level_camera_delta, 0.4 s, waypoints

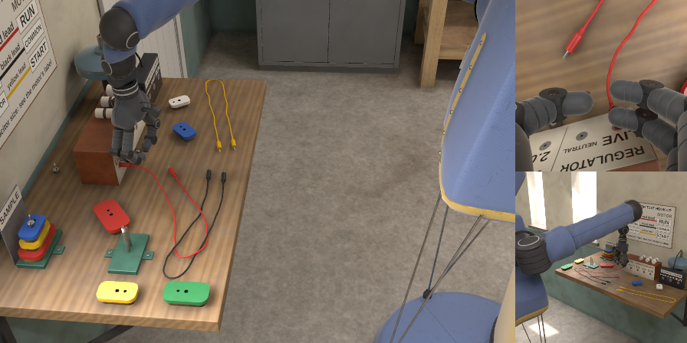R -329 979 1255, 5 100 -2, -47 0 -89, 15, tips 0 -20 158, 15 18 160, -15 19 160. Base. Camera 1057, -3 64 77, 100 4 0

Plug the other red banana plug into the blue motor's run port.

R558498504503568502501t500500500i500500500m500500500 B500500500
